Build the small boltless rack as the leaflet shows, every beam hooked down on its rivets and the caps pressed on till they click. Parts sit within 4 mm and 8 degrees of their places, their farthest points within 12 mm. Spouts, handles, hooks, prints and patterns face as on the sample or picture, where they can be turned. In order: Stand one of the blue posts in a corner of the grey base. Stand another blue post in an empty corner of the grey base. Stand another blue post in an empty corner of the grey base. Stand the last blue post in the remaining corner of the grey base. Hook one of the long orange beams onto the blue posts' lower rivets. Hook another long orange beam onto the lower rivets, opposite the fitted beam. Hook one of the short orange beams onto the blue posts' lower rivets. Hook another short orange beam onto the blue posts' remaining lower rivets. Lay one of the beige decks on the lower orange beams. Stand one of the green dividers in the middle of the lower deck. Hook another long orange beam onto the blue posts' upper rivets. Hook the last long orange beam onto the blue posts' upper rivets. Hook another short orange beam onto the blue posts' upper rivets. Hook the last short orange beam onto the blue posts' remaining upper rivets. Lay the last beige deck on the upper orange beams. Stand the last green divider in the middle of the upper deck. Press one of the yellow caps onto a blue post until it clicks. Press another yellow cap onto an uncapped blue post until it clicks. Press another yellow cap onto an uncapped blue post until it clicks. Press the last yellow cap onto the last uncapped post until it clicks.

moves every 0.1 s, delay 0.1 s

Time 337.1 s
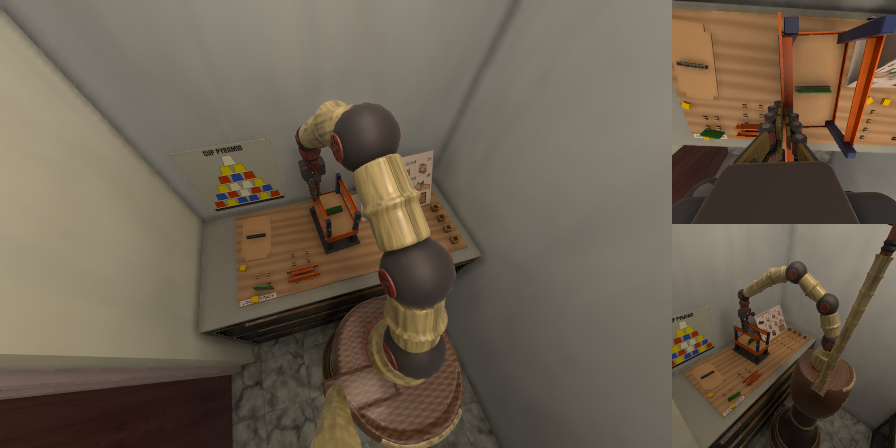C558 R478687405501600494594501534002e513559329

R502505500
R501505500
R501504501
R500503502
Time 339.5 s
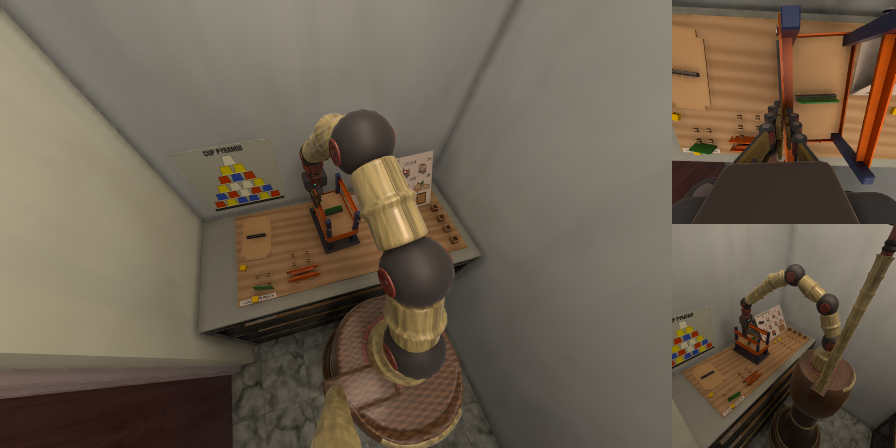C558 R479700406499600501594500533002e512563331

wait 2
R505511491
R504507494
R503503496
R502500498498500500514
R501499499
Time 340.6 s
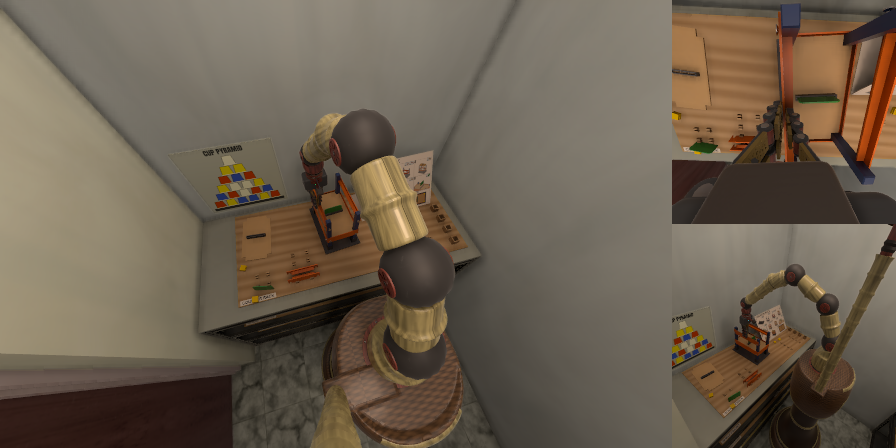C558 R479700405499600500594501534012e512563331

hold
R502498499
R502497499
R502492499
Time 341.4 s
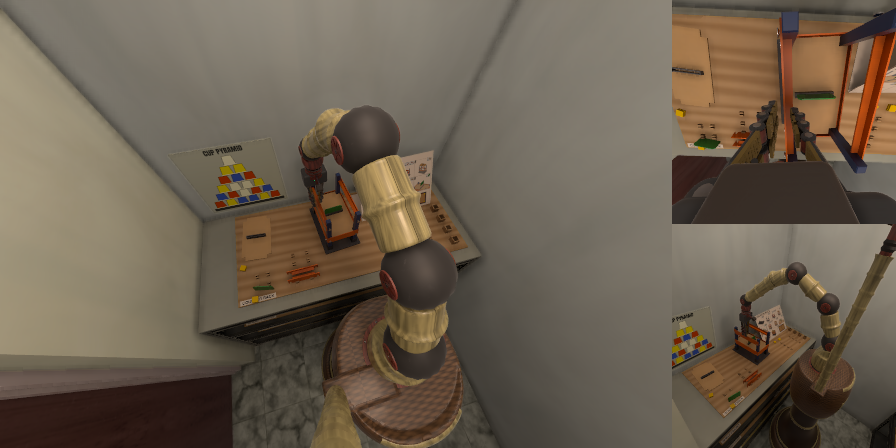C558 R479693404499600500594501534020e513560328

R497468479499488500500
R495483474500485500500
R495498471500482500500
R495511470499481499500
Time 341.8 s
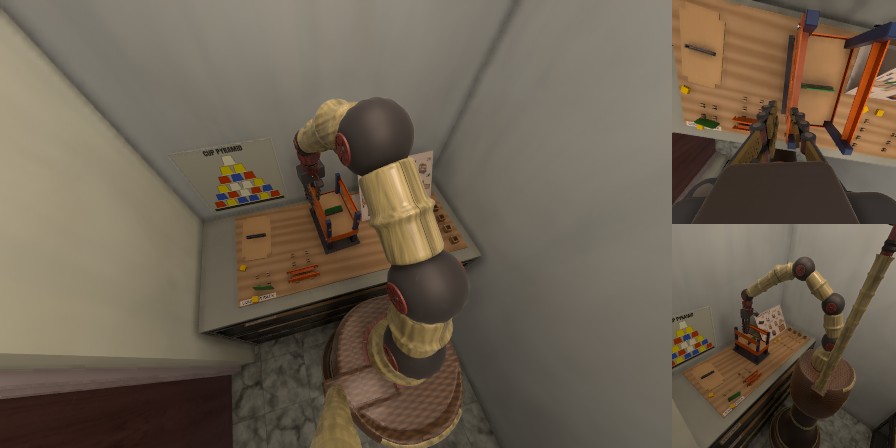C558 R477683395499600500585500553020e515551319

R494517470499481500500
R494522469500481500500
R495524469500481500500
R495526469500481500500
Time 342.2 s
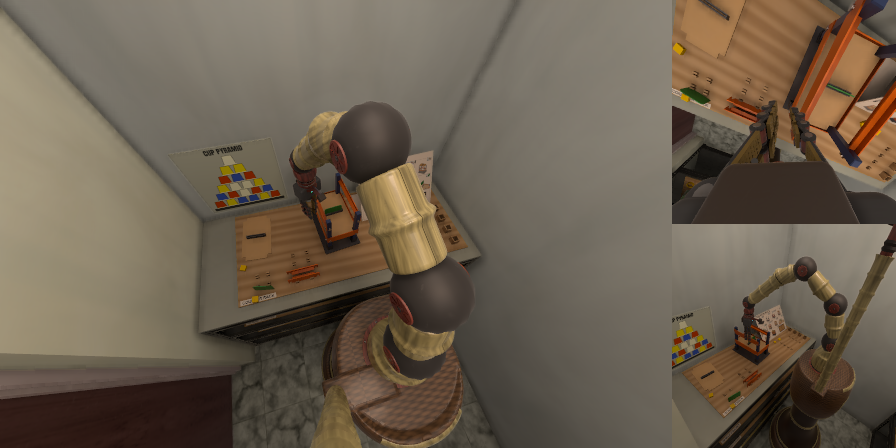C558 R474691384500600500569500572020e513551316

R495529469500481500500
R494531469500481500500
R494531469499481501500
R494532469499481501500
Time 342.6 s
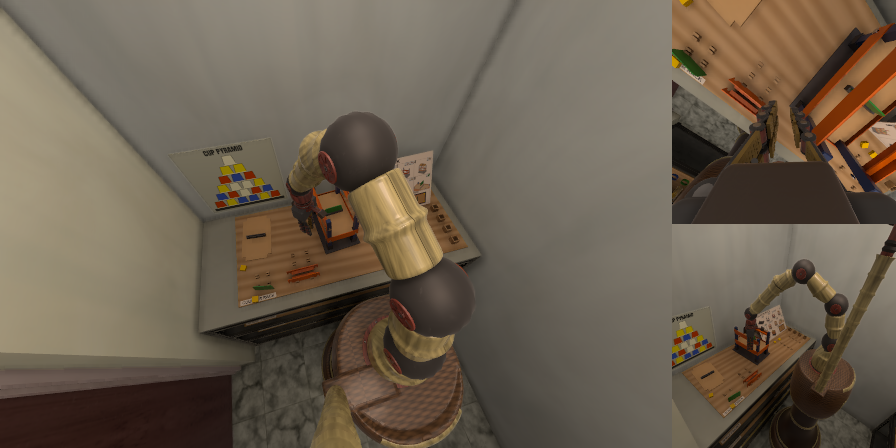C558 R471706370500600500544500590020e508555315

R495533469500481500500
R495532469500482500500
R494532469500482501500
R495532469500481501500
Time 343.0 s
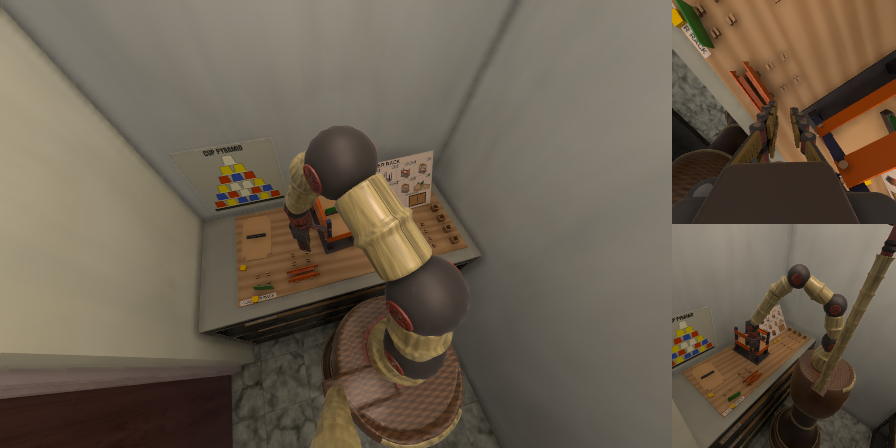C558 R468720358501600499518501598020e501561315

R495532470500481501500
R494532470500481500500
R494532470500482500500
R495528473500483501500
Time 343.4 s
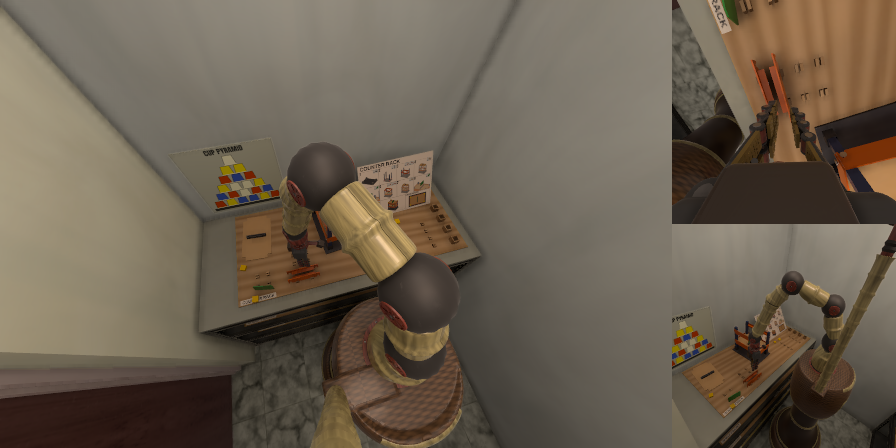C558 R465734345501600500491501600020e493568315

R497523477500486501500
R498515483500490501500
R499510488500494500500
R500503495500497500500
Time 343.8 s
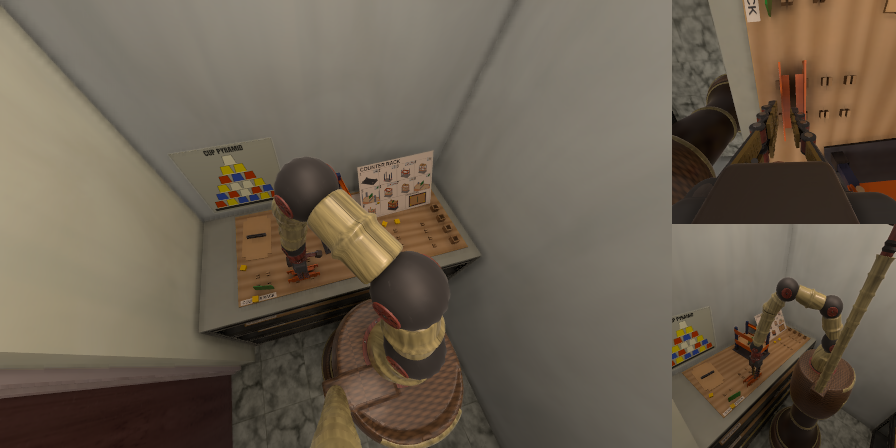C558 R464742338501600500475500597020e488574315

R501500498
hold
hold
R501502499500500501500
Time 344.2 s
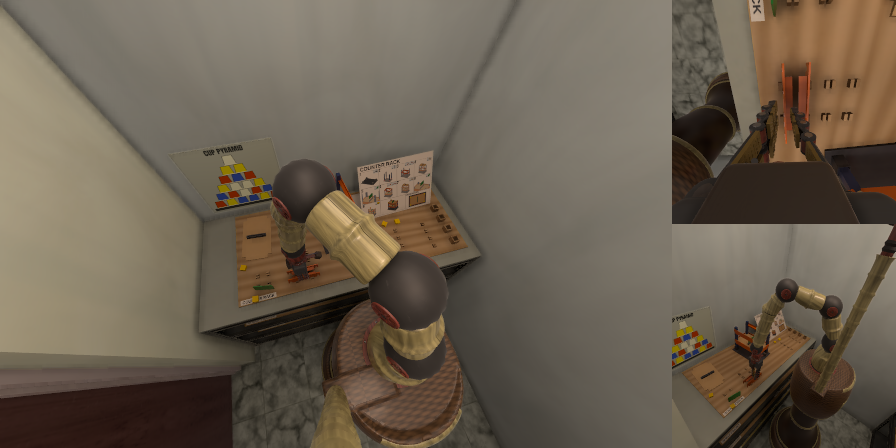C558 R464743338501600500474501597020e488574315

R500506499
R501510499
R501512499500500500480
R501511499
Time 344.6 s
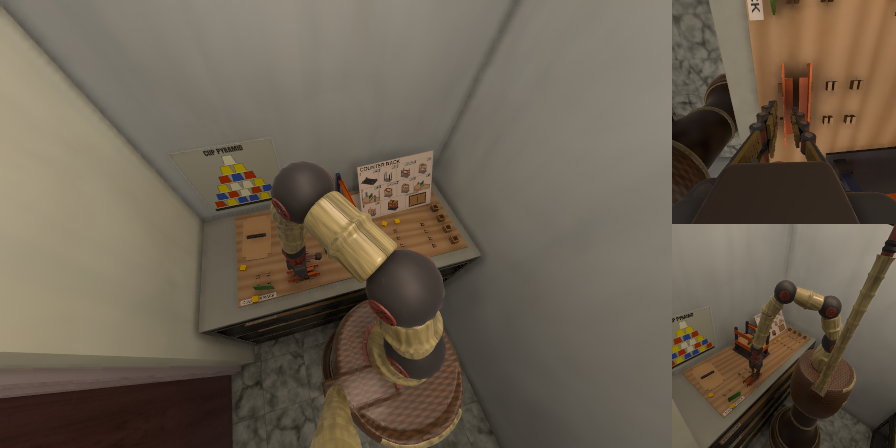C558 R464746338500600499474501597020e487576316

R501508499
Re494505508
R502500499
hold
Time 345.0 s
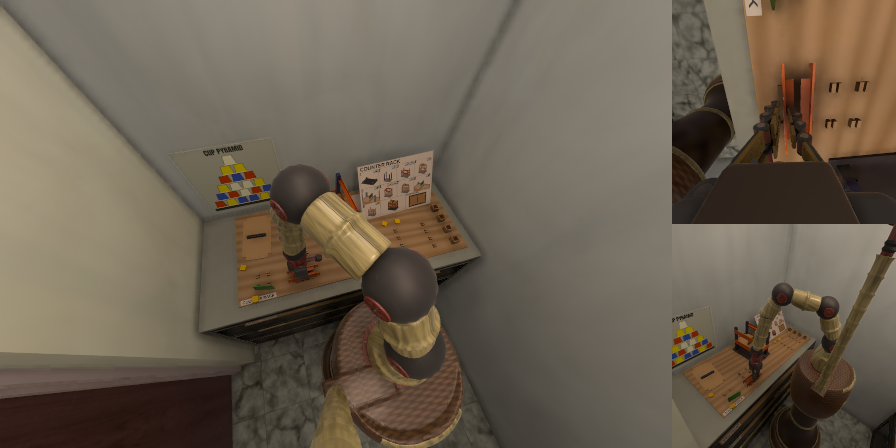C558 R464750338500600499474501597008e485579317

hold
hold
hold
R501492499
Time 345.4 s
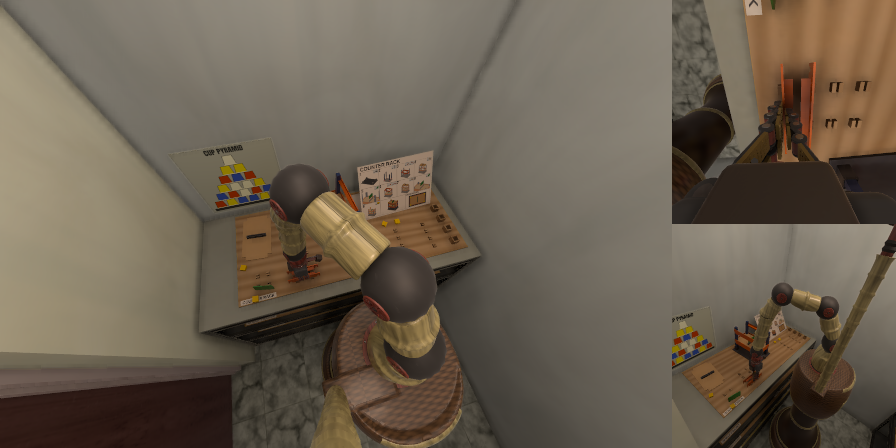C558 R464750338500600499474501597002e485580318

R501485499
R501473500
R503464500
R506454504
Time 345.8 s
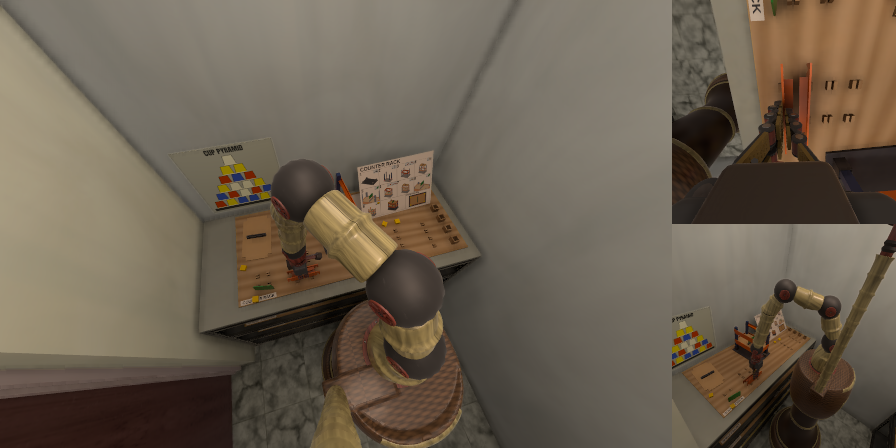C558 R464740338500600500474500597002e489571314

R510449506
R513447511500499499500
R517448514
R520450518500499498500
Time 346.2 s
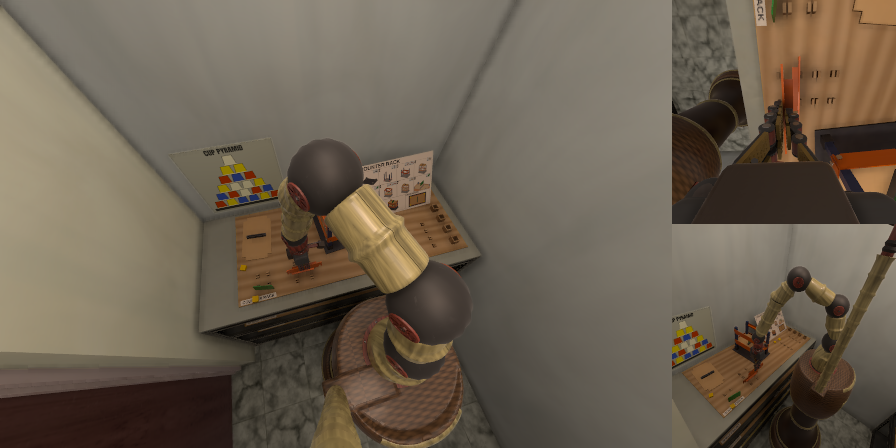C558 R468722341500600500474500596002e498560309

R524453521500499497500
R527456524500499497500
R529458526501499497500
R531461527501499497500
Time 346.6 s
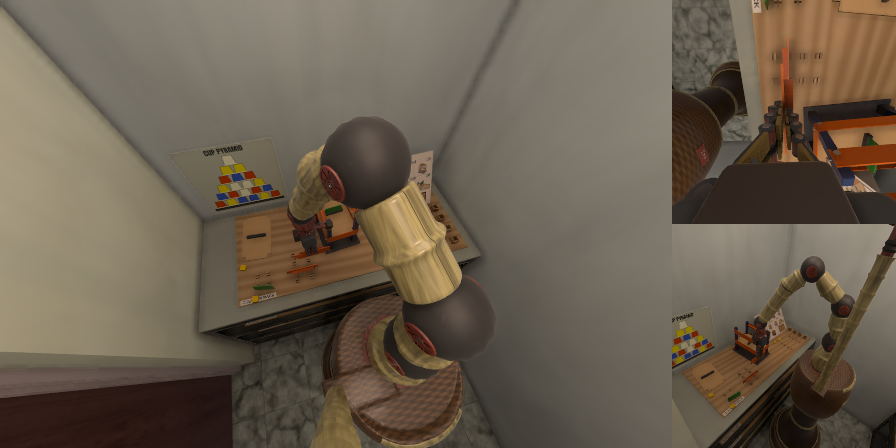C558 R479701352503600500472501596002e513546302

R533464528501499497500
R534465530500499497500
R535467531500499497500
R536469533501499496500
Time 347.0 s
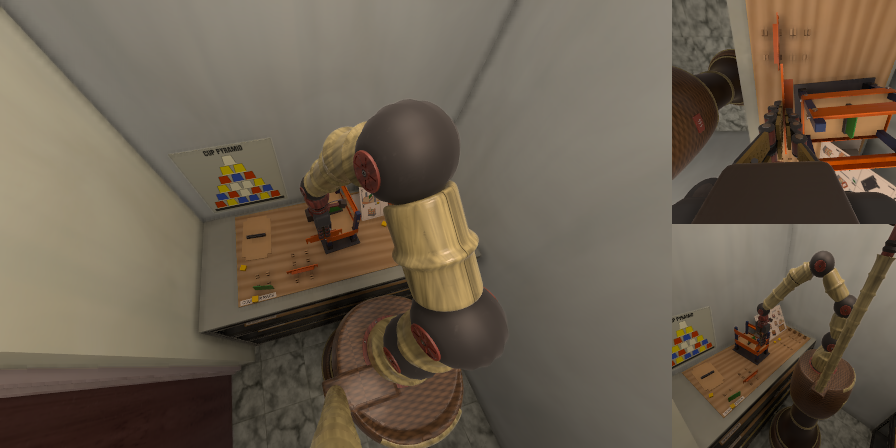C558 R490689362505600500471501596002e520542301

R537473533501498496500
R536482532501498497500
R533493529501499497500
R523507520
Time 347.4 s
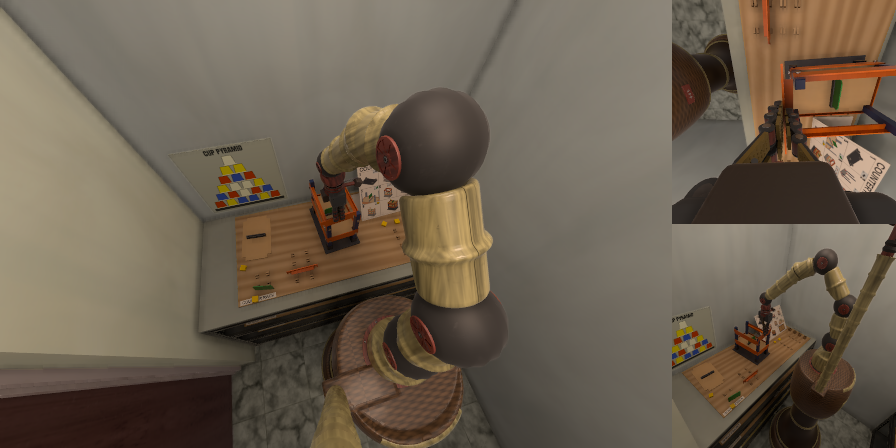C558 R504680375509600501469502595002e526540301

R513517511
R506518505
R503513502
R502505501
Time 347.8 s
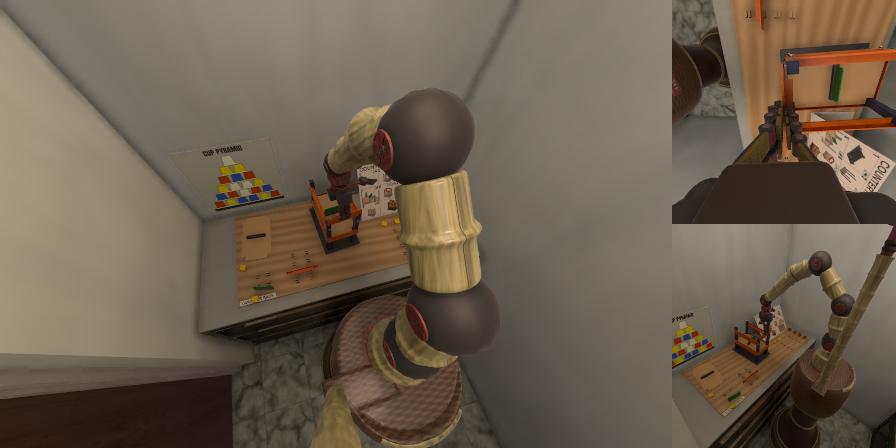C558 R508686380511599501469502595002e526543307

hold
hold
R502499499
hold
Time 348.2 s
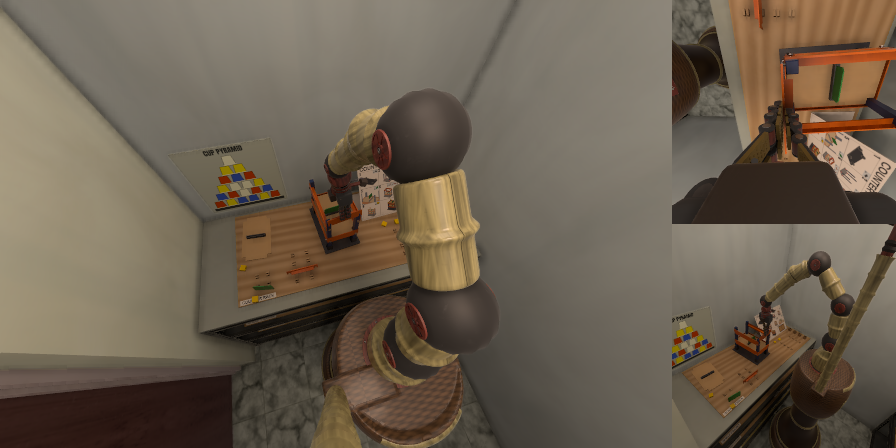C558 R509687380511599502469502595002e526544309

hold
R501499499
hold
R501499499
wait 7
R501500499501499500500
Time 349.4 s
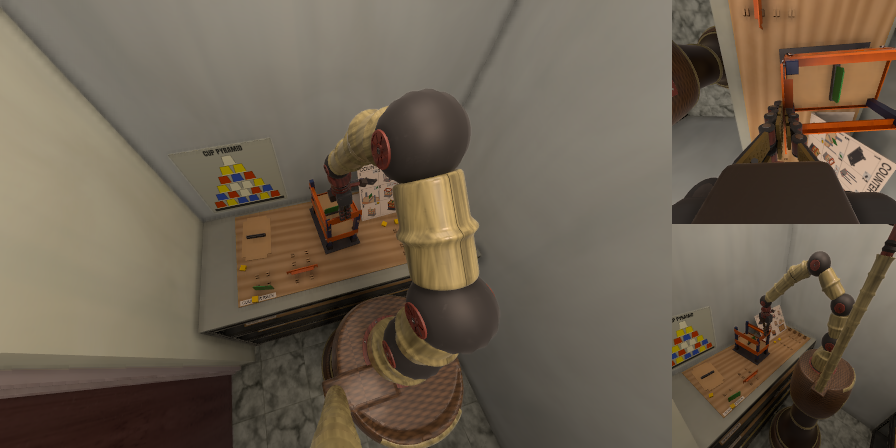C558 R509688380511599502469502595002e526544309

R501502500
R501505500501500500500
R501506500
R501505499
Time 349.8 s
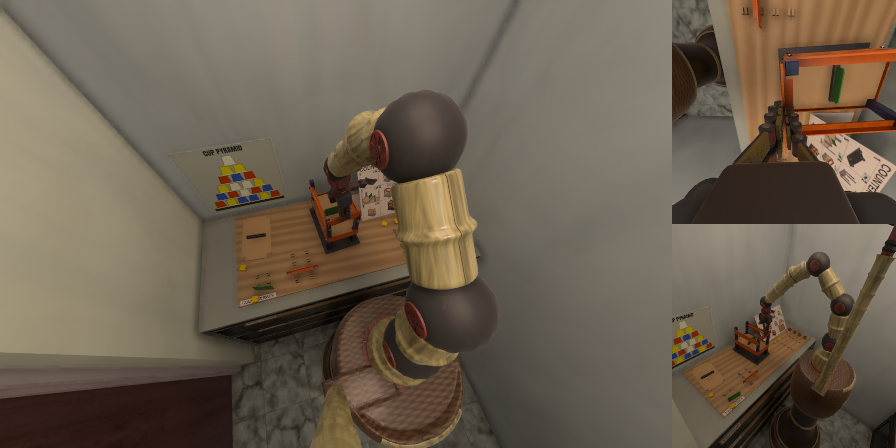C558 R508690380511599503468501595002e525545310

R501503499
R502503499499500503500
R502505500498500506500
R503506501498500507500
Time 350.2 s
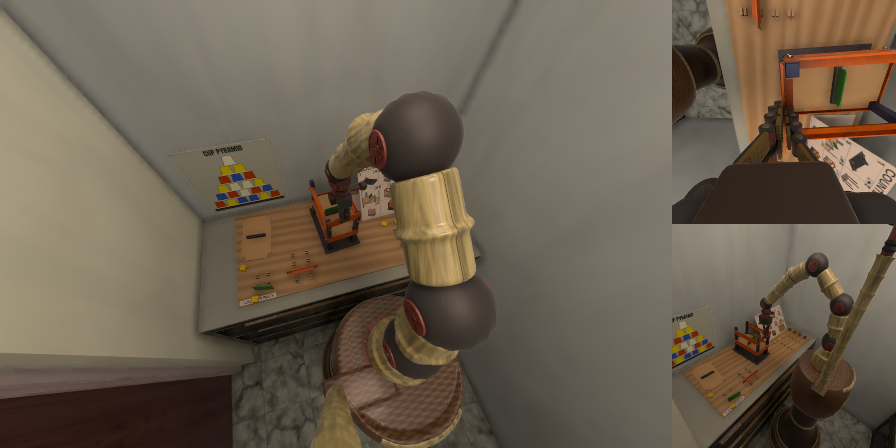C558 R509693380507600501468501595002e526546312

R503506501498500507500
R501507500
R501508500
R500509499
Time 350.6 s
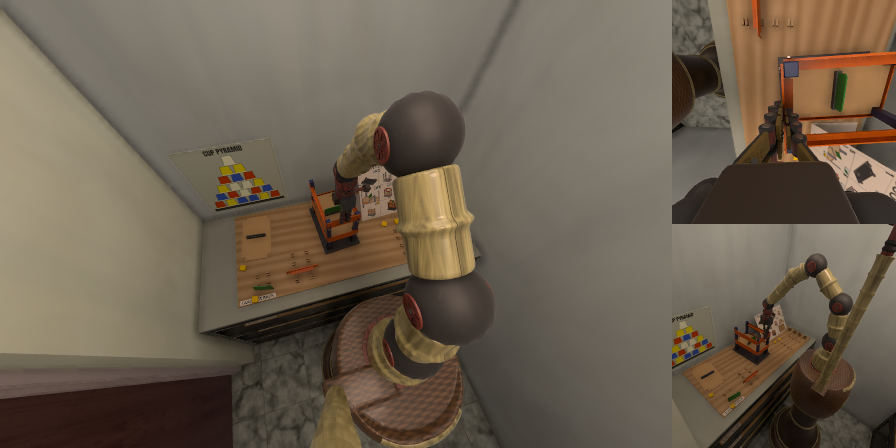C558 R508696381501600499468501595002e527547314

R501511499
R501509499
hold
R502504499
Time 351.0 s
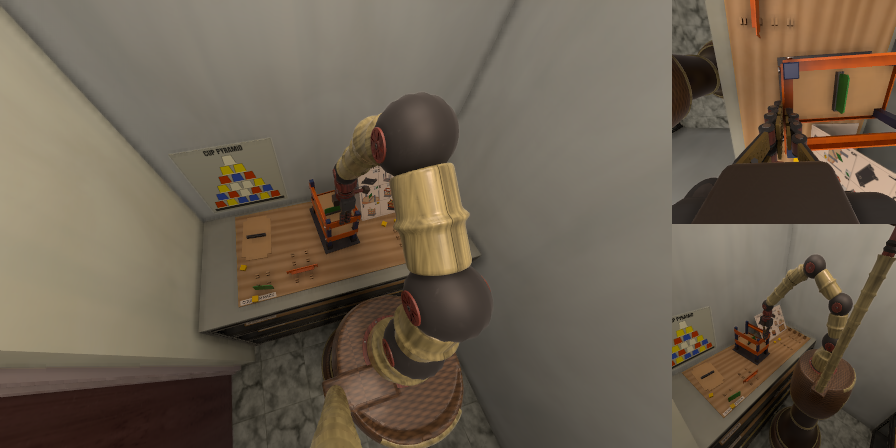C558 R508698382501600500469500595002e527549317

hold
R502504499500499502500
R501511500
R500518501500498502500
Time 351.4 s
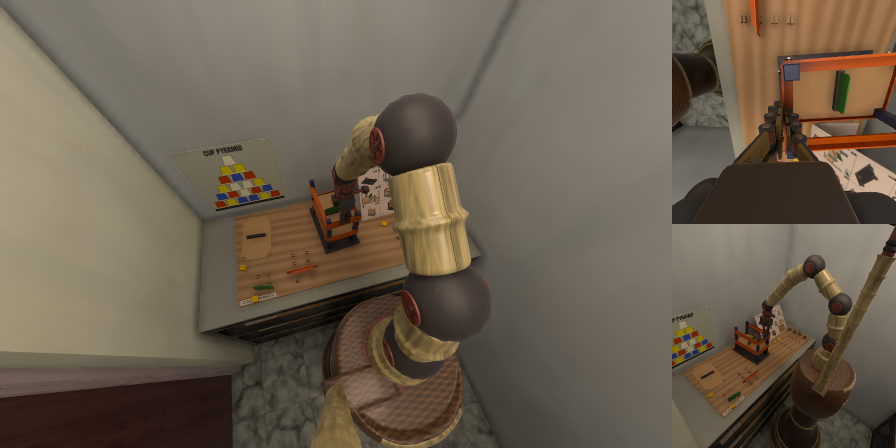C558 R508698382502600500468501595002e526549317

R499517501
R499517501
hold
R499516501
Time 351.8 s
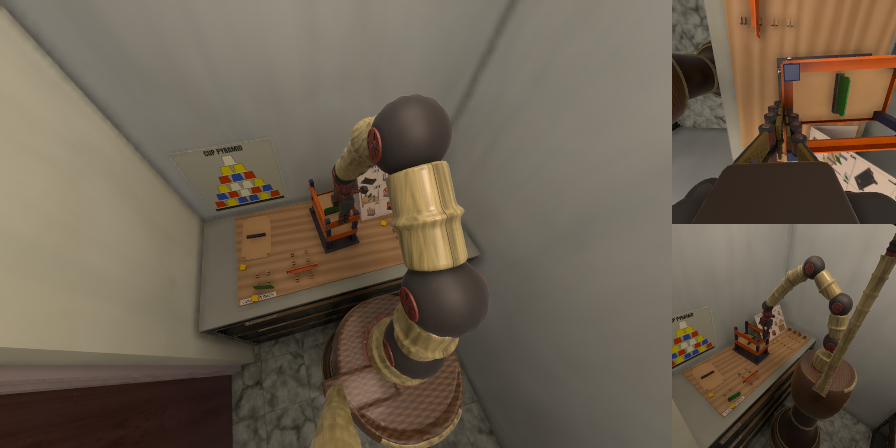C558 R507700384500600500467500594002e525550321

hold
hold
R500516501500499500500
R501517501
R503519501
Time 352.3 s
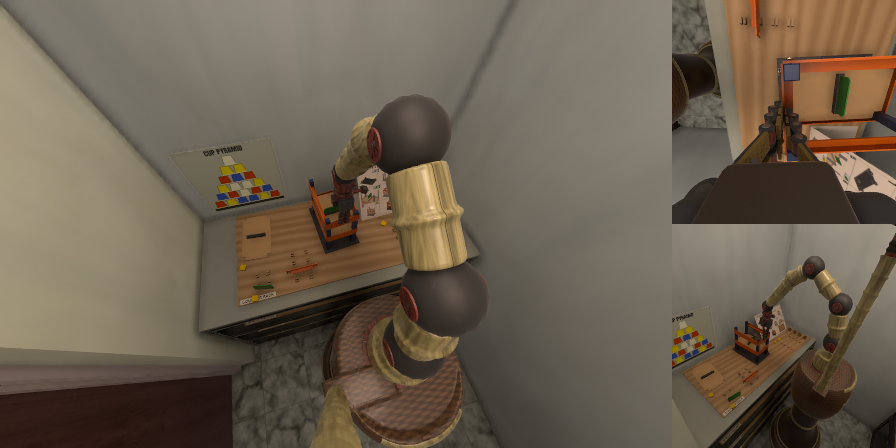C558 R507700384500600499466501594002e525551321

hold
R503519500
hold
hold
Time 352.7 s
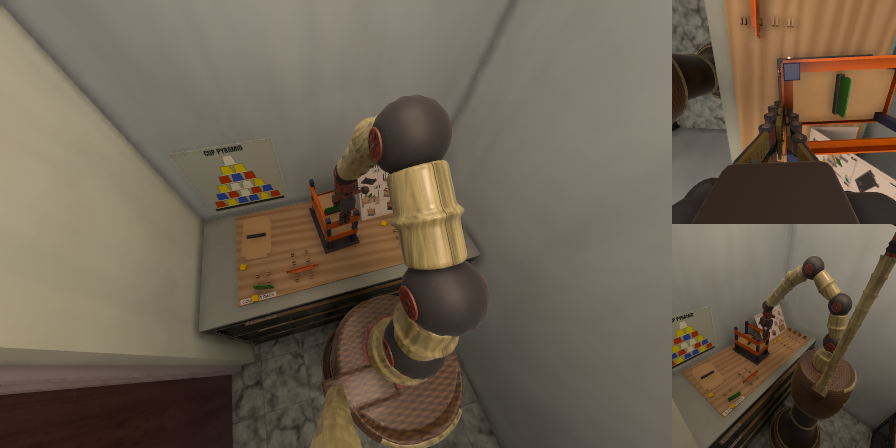C558 R508701384499600499466500594002e526551322

R500513499
R498511499
R498510499
R498510499
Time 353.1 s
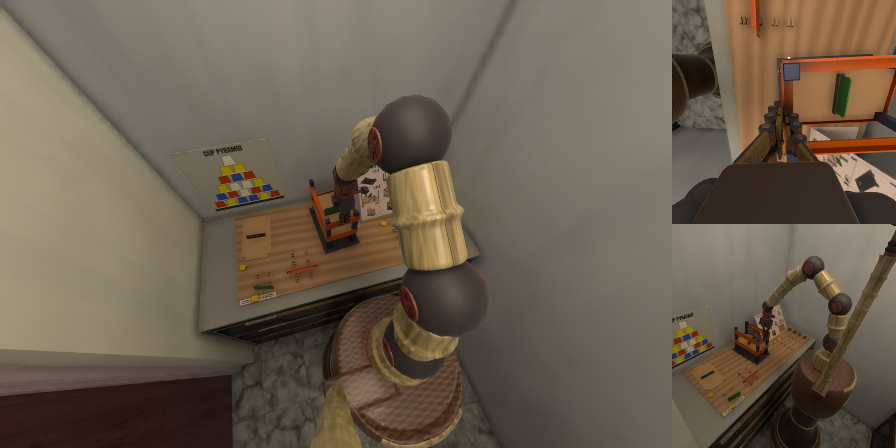C558 R507701383500600499466501594002e525551320

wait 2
R496510498
R495510497
hold
R496510498
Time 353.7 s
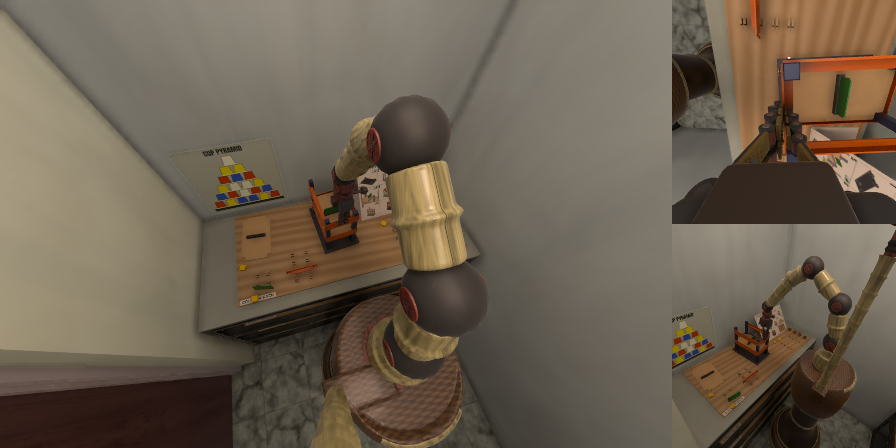C558 R506701383500600499466501594002e524551320

hold
hold
R498508498
R499505498
R500502499
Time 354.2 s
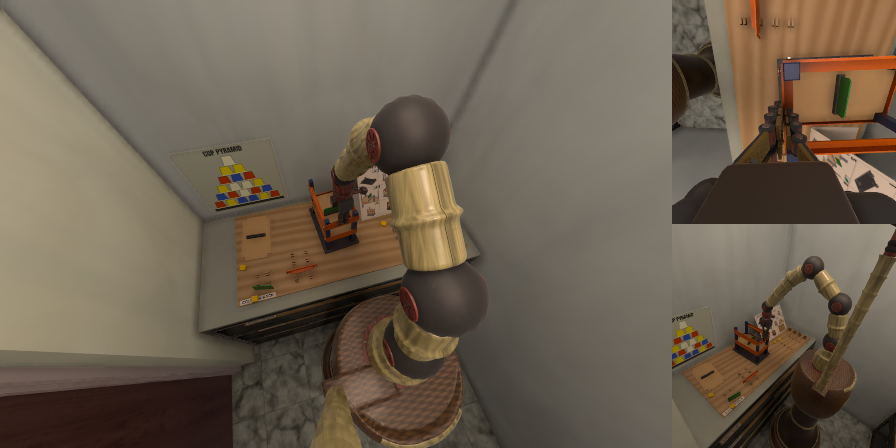C558 R506701383500600499466501594002e525551319

R501500499500500500514
hold
hold
hold
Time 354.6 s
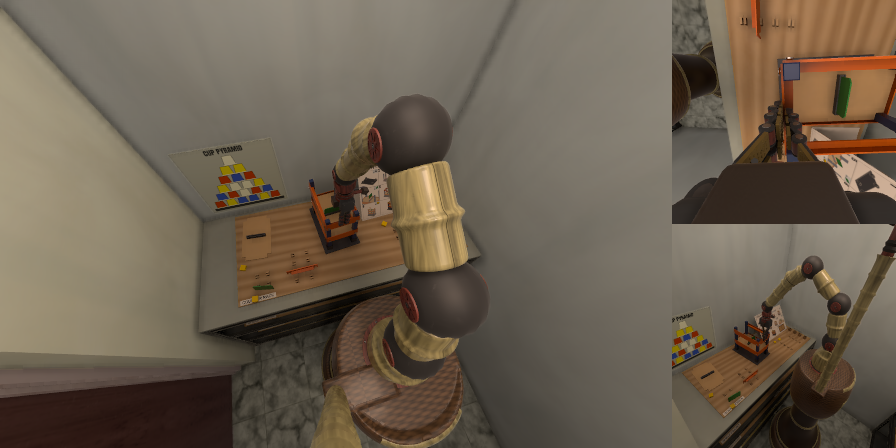C558 R507700382500600499467501594002e526550318

hold
hold
hold
hold
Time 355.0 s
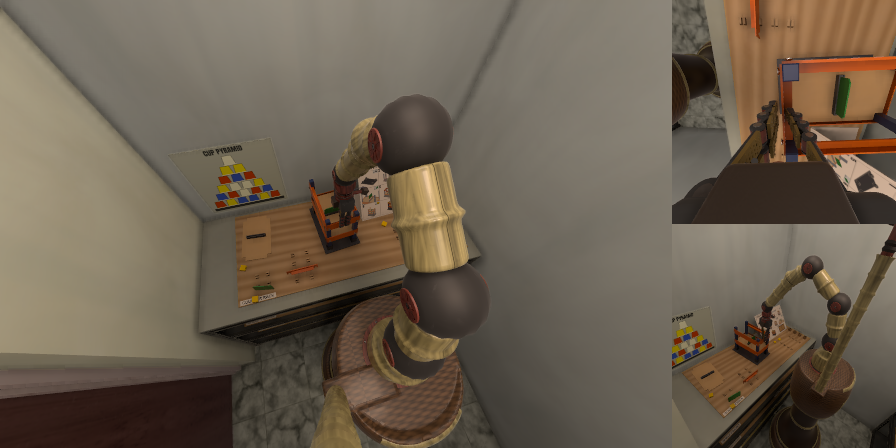C558 R507701382500600499466501594019e526550318

R502498498
R502494498
R501487498
R501476496
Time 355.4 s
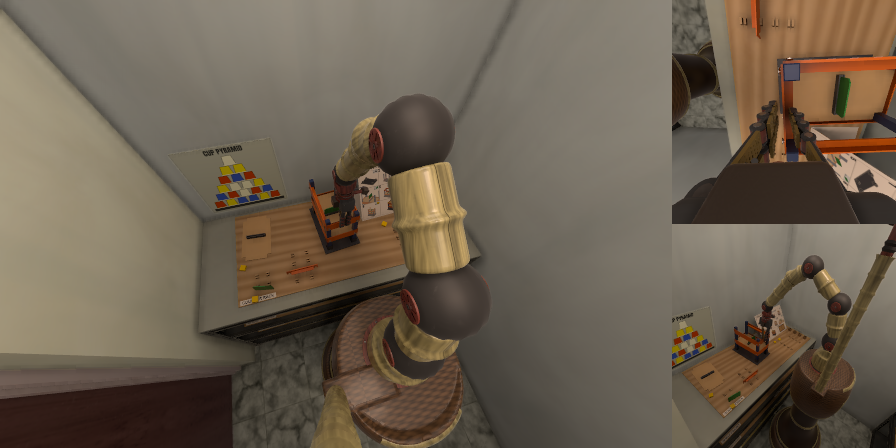C558 R507698381500600499466501594020e527549316

R499470490
R494475478500501500500
R487487466
R476502461500502500500
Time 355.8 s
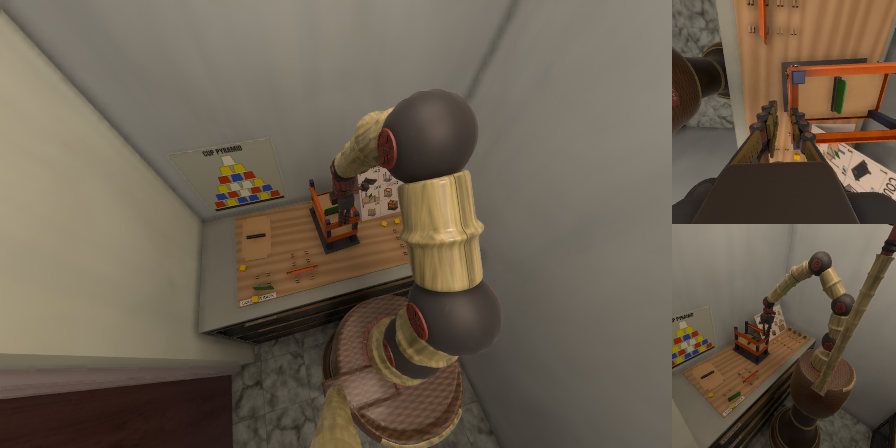C558 R504689373500600500467500595020e527543306

R467512463500502500500
R461519469499502500500
R459523475
R458526480500502501500
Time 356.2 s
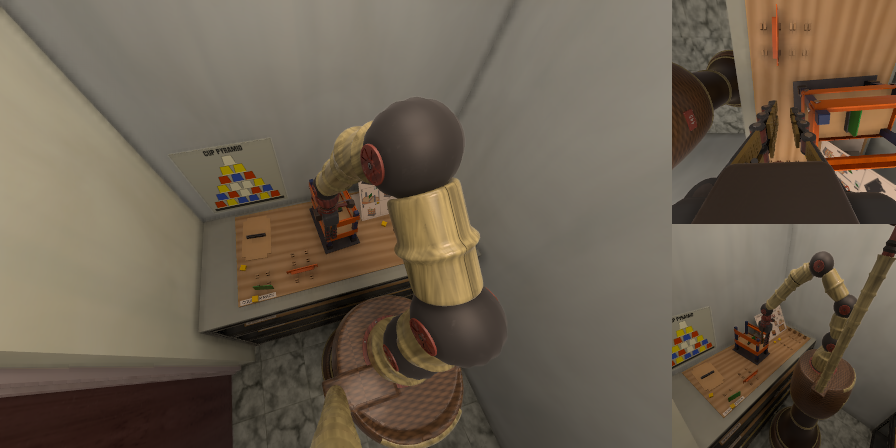C558 R491695362501600500470501595020e522543304

R459528481500502501500
R460531483500502501500
R462535485
R467540486499501501500
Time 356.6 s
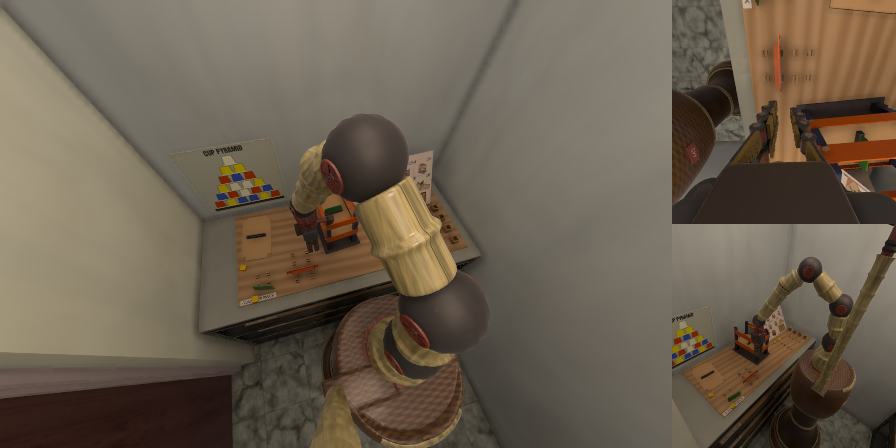C558 R474708354502600500472500596020e510550307

R472544488500502502500
R478547490
R485549490
R491545493500500501500
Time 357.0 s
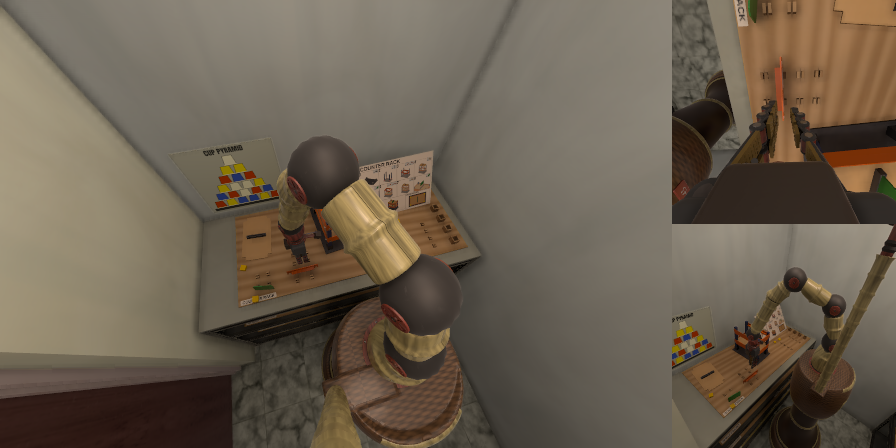C558 R463729349501600500474501597020e494566315

R495539495
R498527498
R501517499
R502507499
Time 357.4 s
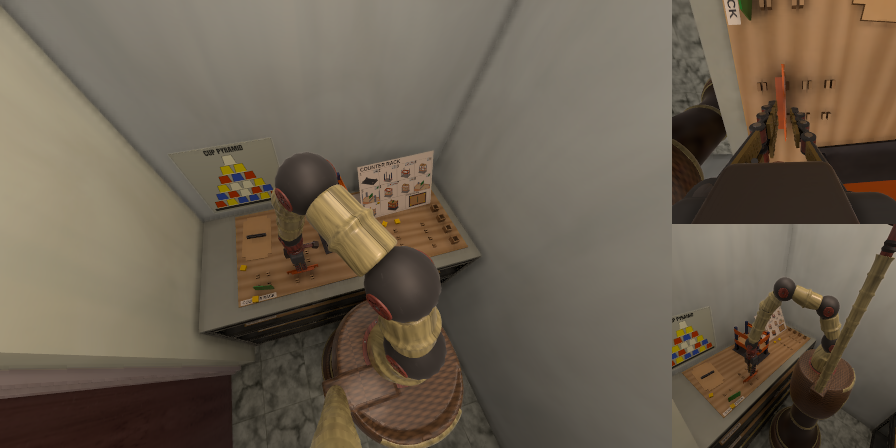C558 R461742348501600499474501597020e489575319

R502502499
hold
hold
hold
hold
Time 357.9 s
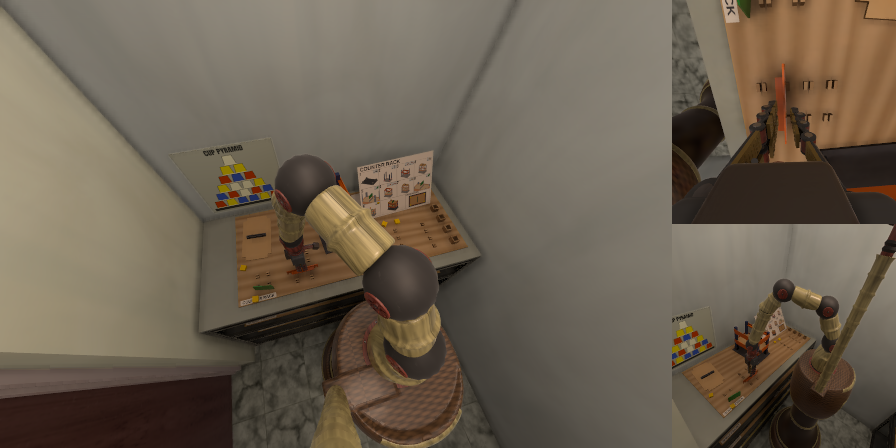C558 R461743348501600500474501597020e488576320

R500497500
hold
R501498500
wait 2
R501501500
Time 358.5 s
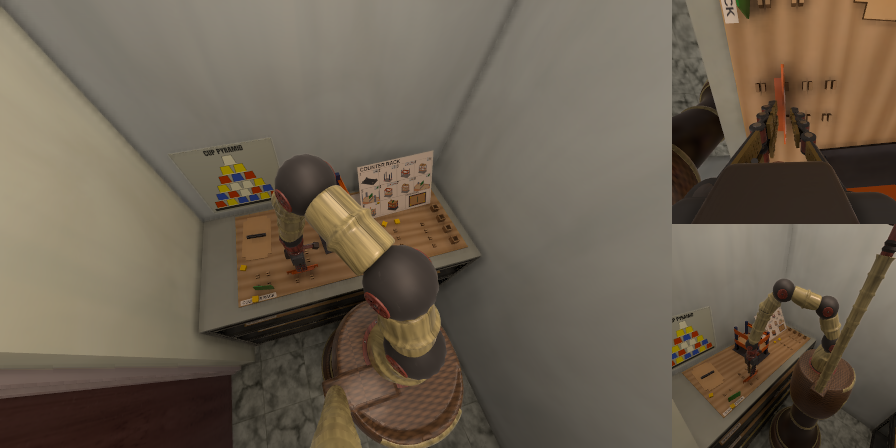C558 R461743348501600500474500597020e488576320

R501505499
R502510499500501501500
R501512499500501501480
R502511499
